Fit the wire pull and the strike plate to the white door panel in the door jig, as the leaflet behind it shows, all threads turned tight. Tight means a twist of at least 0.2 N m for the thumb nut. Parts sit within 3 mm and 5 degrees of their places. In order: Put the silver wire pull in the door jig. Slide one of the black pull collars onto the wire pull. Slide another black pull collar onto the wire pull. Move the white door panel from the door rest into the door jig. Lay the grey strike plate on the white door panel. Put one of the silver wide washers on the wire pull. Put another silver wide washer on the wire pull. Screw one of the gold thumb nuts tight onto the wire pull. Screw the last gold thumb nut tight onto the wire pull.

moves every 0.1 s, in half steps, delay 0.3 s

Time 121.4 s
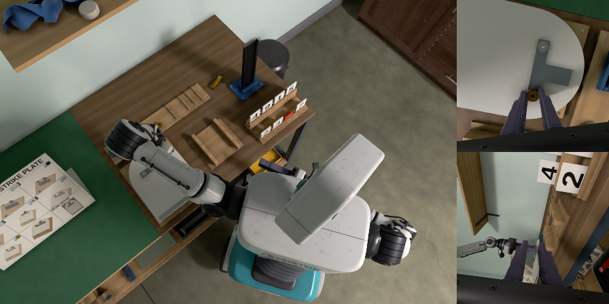C570 R526817360411499546500600501022e646802287 L427827367500600500415500553024e431693333

L500500500500572500500
L500500500500534500500
hold
hold
L500500500500538500500
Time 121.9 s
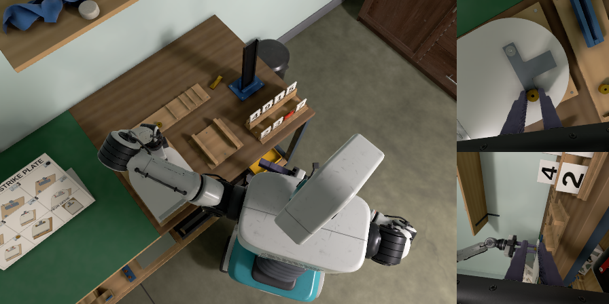C570 R526817360411499546500600501022e646802287 L427827367500600500467500594024e426697326

L500500500500578500500
L500500500500592500500
L500500502500586500500
L500500502500554500500
hold
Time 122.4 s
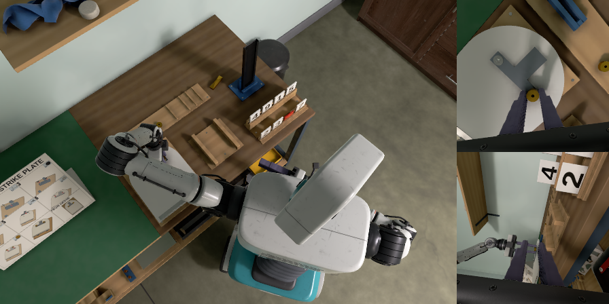C570 R526817360411499546500600501022e646802287 L427827367500600500512500599026e424699323

hold
hold
L500500502502538500500
L500502502502578500500
L502502502500590500500
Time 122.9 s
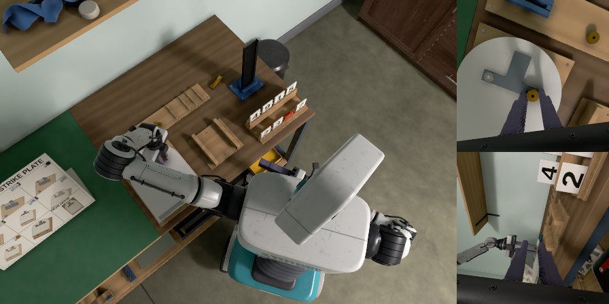C570 R526817360411499546500600501022e646802287 L427827367500600499535500593024e423700322

L502500502500586500500
L502500502502554500500
hold
hold
L502500500500538498500
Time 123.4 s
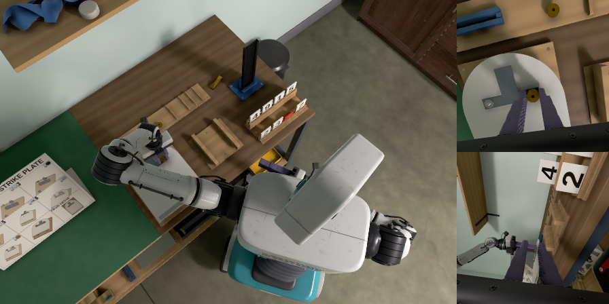C570 R526817360411499546500600501022e646802287 L427827367500600500585501552026e421702319

L502500500500578498500
L502500502500590500500
L502502500500584500500
L502502500500554500500
hold
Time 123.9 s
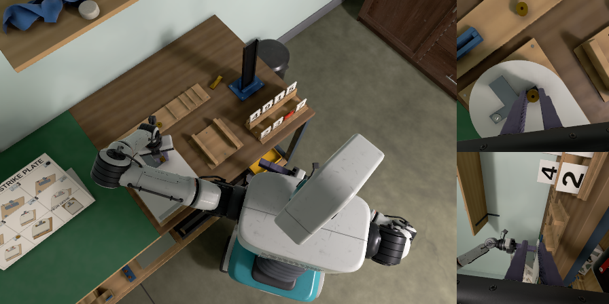C570 R526817360411499546500600501022e646802287 L427827367500600500599500514025e420703317

L502500500
hold
L502500500500506500500
L502500500500538500500
L502500500500574500500
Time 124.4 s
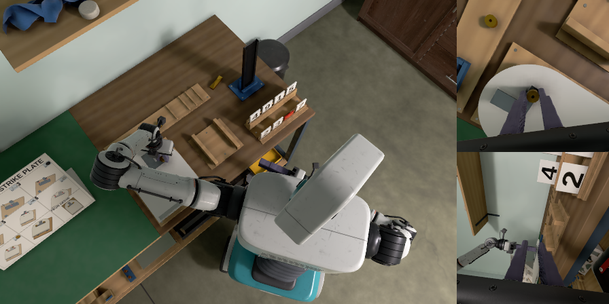C570 R526817360411499546500600501022e646802287 L427827367500600500598500481025e419705316

L502500500500588498500
L500500498498584498500
L500502500498554500500
hold
L500502500500504500500
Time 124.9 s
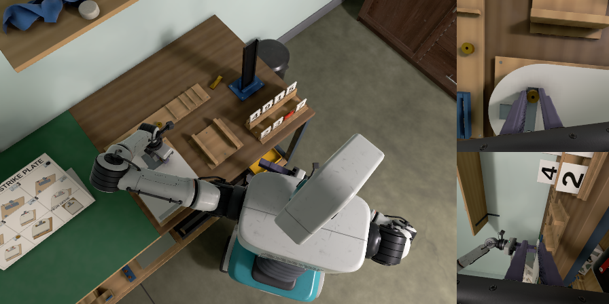C570 R526817360411499546500600501022e646802287 L427827367500600500575500434026e418706315

hold
hold
L500502500500538500500
L500502500500578500500
L500500500500590500500
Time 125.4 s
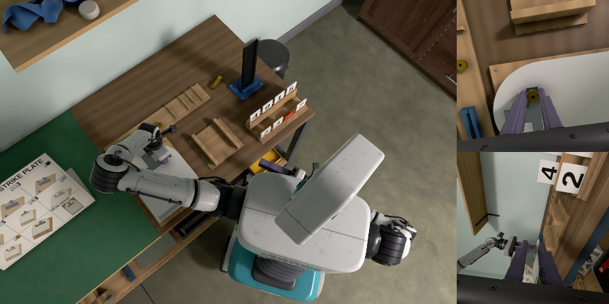C570 R526817360411499546500600501022e646802287 L427827367500600500563500422025e418707315

L498500500500584500500
L498500500500552500500
L500500502500520500500
hold
hold
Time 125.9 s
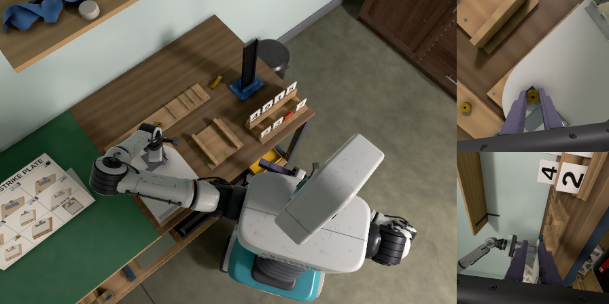C570 R526817360411499546500600501022e646802287 L427827367500600500503500400026e417708314

L500500502502540500500
L500500502502578500500
L500500502500590500500
L500500502500584500500e494512492
L500500502500552500500
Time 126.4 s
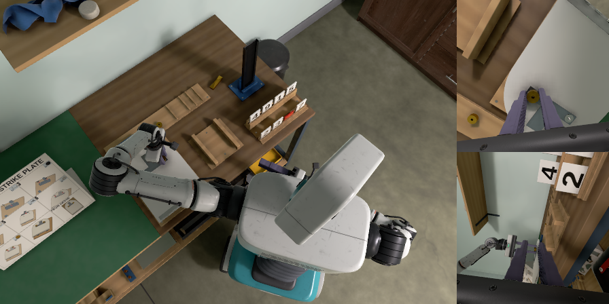C570 R526817360411499546500600501022e646802287 L427827367500600500478500402026e417708313

hold
L502500500500504500500
hold
L502500500500508500500
L502500500500540500500
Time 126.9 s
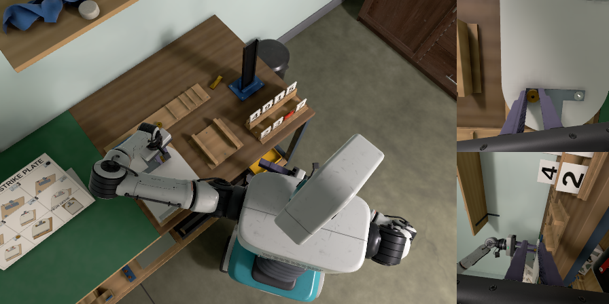C570 R526817360411499546500600501022e646802287 L427827367500600500435500424025e416710312

L500502502500574500500
L500502502500588500500
L502500500500586500500
L502500500500554498500
hold
